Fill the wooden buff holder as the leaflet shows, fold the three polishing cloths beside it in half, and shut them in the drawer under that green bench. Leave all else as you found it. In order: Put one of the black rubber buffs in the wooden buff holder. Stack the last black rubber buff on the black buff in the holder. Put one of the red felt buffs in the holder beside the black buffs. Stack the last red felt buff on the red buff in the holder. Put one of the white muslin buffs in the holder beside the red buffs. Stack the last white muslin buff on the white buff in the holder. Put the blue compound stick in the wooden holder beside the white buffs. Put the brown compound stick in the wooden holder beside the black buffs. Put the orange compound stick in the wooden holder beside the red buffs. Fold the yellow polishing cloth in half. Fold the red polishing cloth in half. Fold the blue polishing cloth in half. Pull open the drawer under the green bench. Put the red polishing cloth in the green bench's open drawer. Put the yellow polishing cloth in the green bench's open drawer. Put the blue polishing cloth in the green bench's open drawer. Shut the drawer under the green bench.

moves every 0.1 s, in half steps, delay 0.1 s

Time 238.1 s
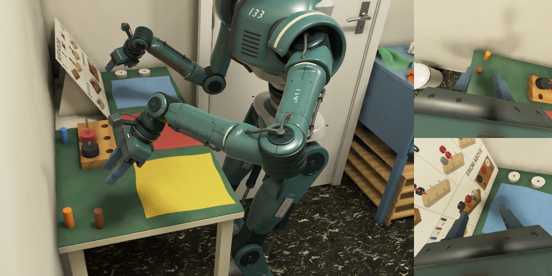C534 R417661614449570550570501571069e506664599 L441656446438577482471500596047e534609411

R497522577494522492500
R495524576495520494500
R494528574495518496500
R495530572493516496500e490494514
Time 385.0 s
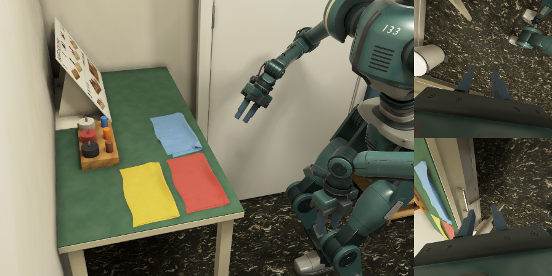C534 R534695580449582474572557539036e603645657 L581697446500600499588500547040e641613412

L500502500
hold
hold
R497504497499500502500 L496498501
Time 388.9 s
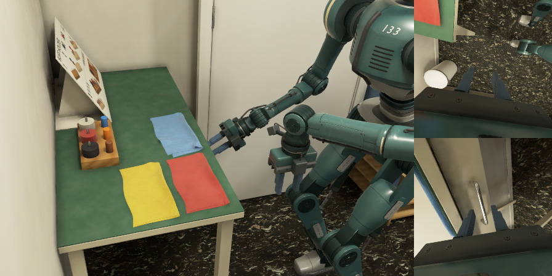C534 R502716557417550474548587515036e604673616 L554677460500600500595500530040e615611420

R477512493
R481510494
R485508495
R490506497
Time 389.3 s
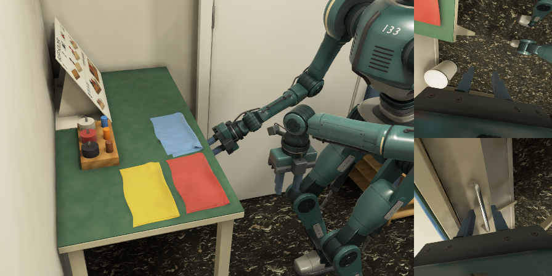C534 R497718555417550474548587515036e600673613 L554677460500600500595500530040e615611420

R494504498
R496502499
hold
hold
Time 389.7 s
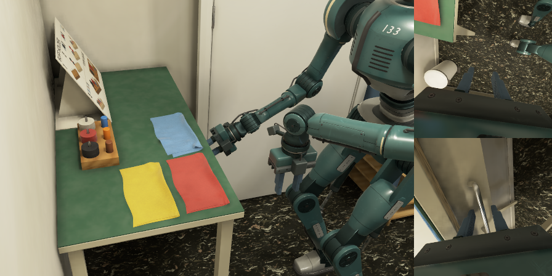C534 R496719555417550474548587515036e599673613 L554677460500600500595500530040e615611420

hold
R500500500500500500492
hold
hold
R500500500500500500492
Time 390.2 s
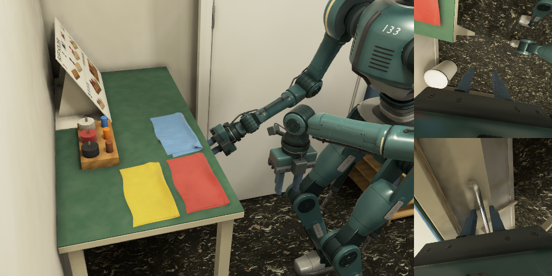C534 R496719555417550474548587515028e599673613 L554677460500600500595500530040e615611420

hold
R500500500500500500492
hold
R500500500500500500495
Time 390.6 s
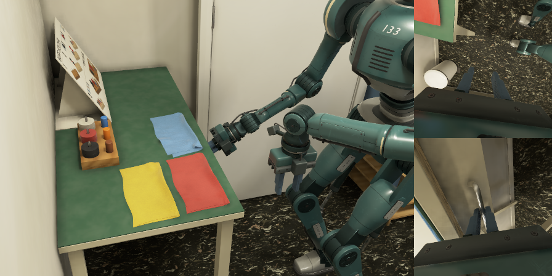C534 R496719555417550474548587515012e599673613 L554677460500600500595500530040e615611420

hold
hold
hold
R500498500500500500496
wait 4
R498496499
hold
hold
R500496500
hold
R504496501
R506496502
R510496503
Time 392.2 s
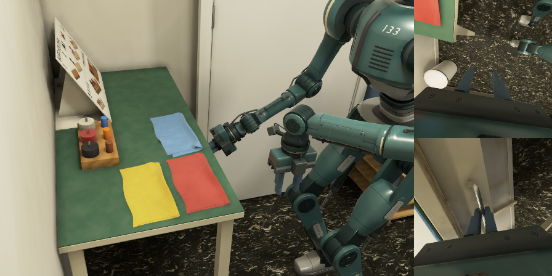C534 R496719555418551474548586515010e599673613 L554678460500600500595500530040e615611420

R513496504
R515496505
R515496505
R513496504
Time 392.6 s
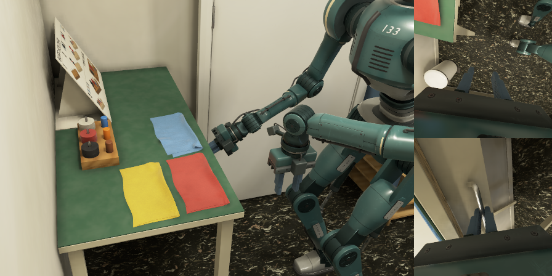C534 R498719556418551474548586515010e602673614 L554678460500600500595500530040e615611420

R513496504
R513496504
R511496504
R510496503
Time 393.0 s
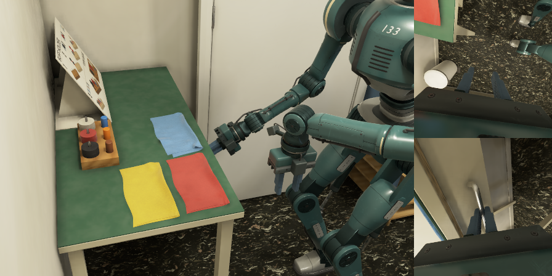C534 R500719556418551474548586515010e604673615 L554678460500600500595500530040e615611420

R508496502
hold
R506496502
hold
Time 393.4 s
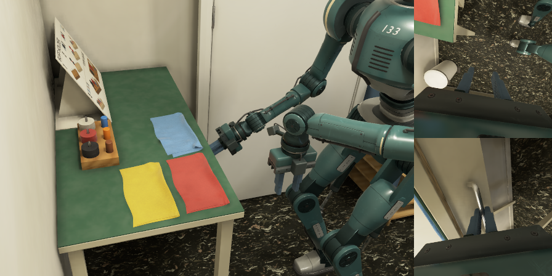C534 R501719556418551474548586515010e604673615 L554678460500600500595500530040e615611420

hold
hold
R506496502
R511496504
R517496505
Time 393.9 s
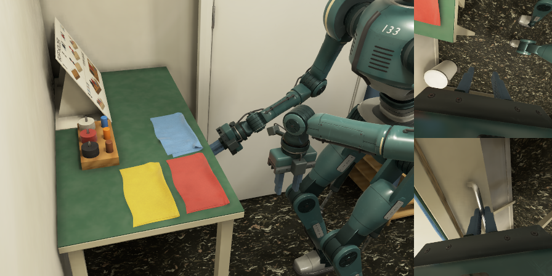C534 R502719557418551474548586515010e605673616 L554678460500600500595500530040e615611420

R521496507
R527496508
R532496510
R538498512
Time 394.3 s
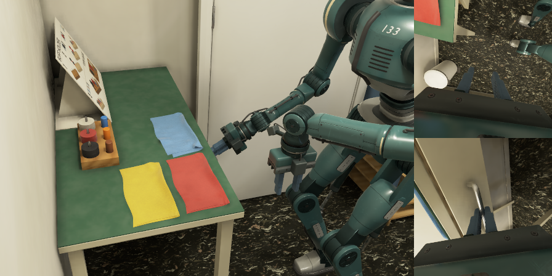C534 R507719558418550474548586515010e610673618 L554678460500600500595500530040e615611420

R540498513
R540498513
R542498513
R542498513
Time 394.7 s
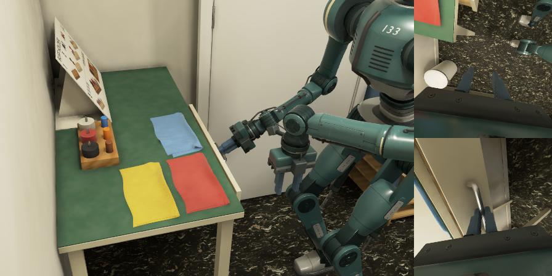C534 R516719561418550474548586515010e618673621 L554678460500600500595500530040e615611420

R540498513
R540498513
R542498513
R542498513
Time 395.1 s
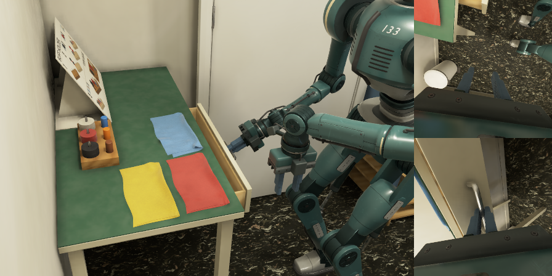C534 R524719564417550474548586515010e626671623 L554678460500600500595500530040e615611420

R541498511
R541500511
R541500511
R539500510
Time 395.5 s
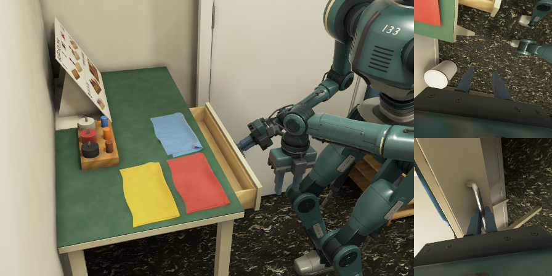C534 R532719566417550474548587515010e635669624 L554677460500600500595500530040e615611420

R532500510
R525500508
R520500504
R514500502
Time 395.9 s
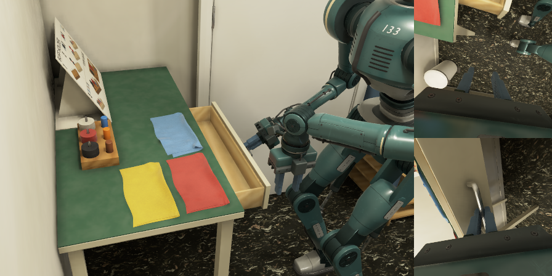C534 R538719568417550474548587515010e640667624 L554677460500600500595500530040e615611420

R512500502
hold
hold
hold
